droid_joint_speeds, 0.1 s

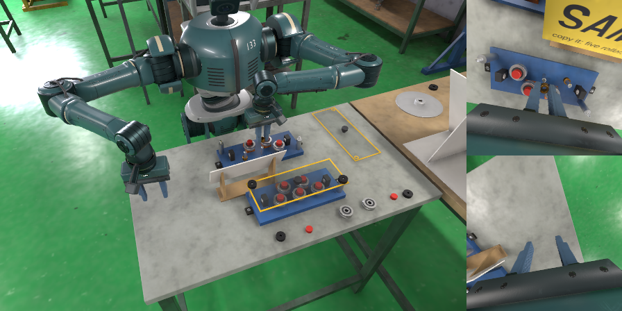R joints 108 70 -103 109 -83 91 -132, 420 -343 991, 1 1 -100, -17 -98 -1, 45. L joints 93 23 -90 127 -87 90 -76, 289 36 959, 0 1 -100, -1 -100 -1, 16. Torso joints 381. Base. Camera 972 -291 1656, -66 21 -72, 34 94 -3

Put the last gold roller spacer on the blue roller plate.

[0.00, 0.00, 0.00, 0.00, 0.00, 0.00, 0.00, 0.59, -0.05, -0.02, -0.06, -0.03, -0.09, -0.04, 0.00, 0.91, -0.001, 0.000, 0.000, 0.00]
